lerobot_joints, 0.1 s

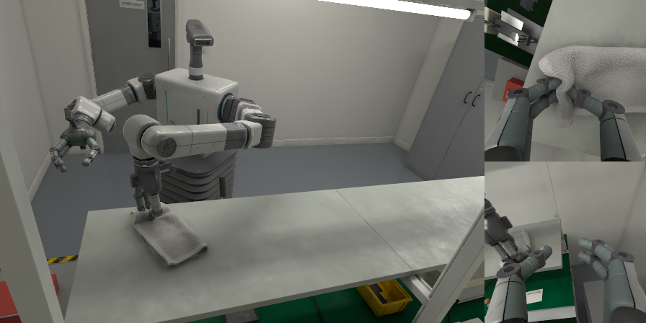R joints 76 23 -67 99 36 -42 136, 700 96 1266, 69 68 -27, 67 -73 -12, 40, tips 0 -29 146, 12 28 146, -12 28 147. L joints 108 40 -95 57 -86 99 86, 655 316 1165, 2 4 -100, 36 93 4, 5, tips 0 11 140, 12 -11 143, -12 -11 143. Torso joints 310. Camera 1127 786 1700, -80 -37 -48, -47 88 11
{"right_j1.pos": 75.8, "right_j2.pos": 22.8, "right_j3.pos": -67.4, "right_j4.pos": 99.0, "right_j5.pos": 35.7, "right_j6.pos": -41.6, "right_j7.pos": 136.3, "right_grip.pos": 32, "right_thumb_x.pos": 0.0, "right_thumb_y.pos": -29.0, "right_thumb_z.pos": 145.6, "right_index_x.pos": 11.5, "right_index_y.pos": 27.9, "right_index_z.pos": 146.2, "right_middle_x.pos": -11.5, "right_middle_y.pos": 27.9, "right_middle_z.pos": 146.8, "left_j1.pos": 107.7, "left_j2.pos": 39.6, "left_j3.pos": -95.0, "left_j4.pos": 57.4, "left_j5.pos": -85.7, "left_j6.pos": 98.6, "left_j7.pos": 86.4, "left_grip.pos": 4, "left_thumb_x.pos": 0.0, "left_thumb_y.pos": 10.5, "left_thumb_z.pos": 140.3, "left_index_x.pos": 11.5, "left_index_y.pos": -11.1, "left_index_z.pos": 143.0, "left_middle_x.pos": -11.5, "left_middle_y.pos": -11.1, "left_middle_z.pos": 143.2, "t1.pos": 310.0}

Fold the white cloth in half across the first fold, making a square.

{"right_j1.pos": 75.8, "right_j2.pos": 22.7, "right_j3.pos": -67.4, "right_j4.pos": 98.9, "right_j5.pos": 35.8, "right_j6.pos": -41.6, "right_j7.pos": 136.2, "right_grip.pos": 32, "right_thumb_x.pos": 0.0, "right_thumb_y.pos": -28.9, "right_thumb_z.pos": 145.6, "right_index_x.pos": 11.5, "right_index_y.pos": 27.7, "right_index_z.pos": 146.1, "right_middle_x.pos": -11.5, "right_middle_y.pos": 27.6, "right_middle_z.pos": 146.8, "left_j1.pos": 107.4, "left_j2.pos": 39.6, "left_j3.pos": -95.0, "left_j4.pos": 57.5, "left_j5.pos": -85.6, "left_j6.pos": 98.4, "left_j7.pos": 86.4, "left_grip.pos": 0, "left_thumb_x.pos": 0.0, "left_thumb_y.pos": -3.7, "left_thumb_z.pos": 135.6, "left_index_x.pos": 11.5, "left_index_y.pos": 0.4, "left_index_z.pos": 139.5, "left_middle_x.pos": -11.5, "left_middle_y.pos": 1.6, "left_middle_z.pos": 139.8, "t1.pos": 309.8}
